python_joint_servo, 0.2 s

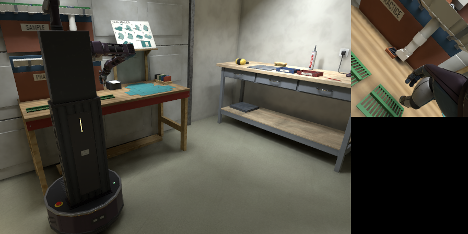R joints 64 86 -93 109 47 -26 41, 446 -373 870, 10 -1 -100, 99 13 9, 29, tips 13 18 105, 20 60 106, 5 61 105, -8 34 56, -18 33 50. Torso joints 674. Base. Camera -1459 298 1301, 74 -57 -36, -61 -80 1
arm.servo_j([1.109, 1.499, -1.615, 1.895, 0.814, -0.458, 0.723])
arm.gripper.move(0.029)
arm.move_thumb(0.013, 0.018, 0.105)
arm.move_index(0.020, 0.060, 0.106)
arm.move_middle(0.005, 0.061, 0.105)
arm.move_ring(-0.008, 0.034, 0.056)
arm.move_little(-0.018, 0.033, 0.050)
torso.move(0.674)
base.move(0.000, 0.000, 0.000)

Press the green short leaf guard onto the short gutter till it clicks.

arm.servo_j([0.966, 1.453, -1.620, 1.824, 0.508, -0.386, 1.065])
arm.move_index(0.020, 0.060, 0.105)
arm.move_middle(0.005, 0.060, 0.105)
arm.move_ring(-0.008, 0.033, 0.056)
arm.move_little(-0.017, 0.033, 0.050)
